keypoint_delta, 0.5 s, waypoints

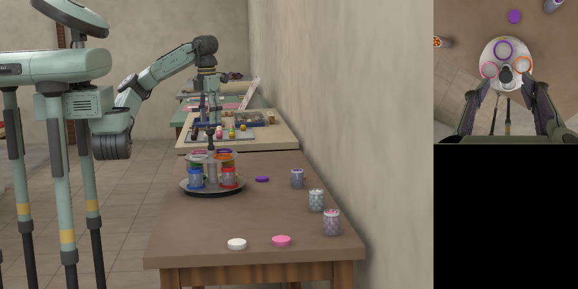R -40 283 1860, 0 100 0, 57 0 -82, 62. Base. Camera 539, -1 20 98, 100 5 0

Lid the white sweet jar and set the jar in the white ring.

R500500501498501498500501499 B498477500
